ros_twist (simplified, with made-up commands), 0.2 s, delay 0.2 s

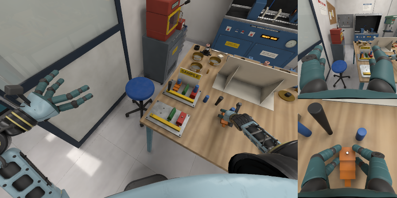R 382 -602 34, 52 -39 -76, -60 -80 0, 24, tips 19 -21 130, 19 19 130, -19 26 131, -19 -26 131. L 448 157 450, 73 -68 -7, -68 -73 -2, 112, tips 19 66 131, 19 -66 131, -19 -66 131, -19 66 131. Base. Camera 123 -20 749, 57 -14 -81, -24 -97 0

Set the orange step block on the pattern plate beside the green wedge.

right_twist: {linear: {x: 0.001, y: 0.000, z: 0.029}, angular: {x: 0.00, y: 0.00, z: 0.00}}
right_gripper: {position: 0.029}
right_thumb: {thumb_x: 0.000, thumb_y: -0.089, thumb_z: 0.032}
right_index: {index_x: 0.000, index_y: 0.142, index_z: 0.062}
right_middle: {middle_x: 0.000, middle_y: 0.141, middle_z: 0.060}
right_ring: {ring_x: 0.000, ring_y: -0.138, ring_z: 0.059}
left_twist: {linear: {x: 0.000, y: 0.000, z: 0.000}, angular: {x: 0.00, y: 0.00, z: 0.00}}
left_gripper: {position: 0.112}
left_thumb: {thumb_x: 0.000, thumb_y: 0.000, thumb_z: 0.000}
left_index: {index_x: 0.000, index_y: 0.000, index_z: 0.000}
left_middle: {middle_x: 0.000, middle_y: 0.000, middle_z: 0.000}
left_ring: {ring_x: 0.000, ring_y: 0.000, ring_z: 0.000}
cmd_vel: {linear: {x: 0.000, y: 0.000}, angular: {z: 0.00}}
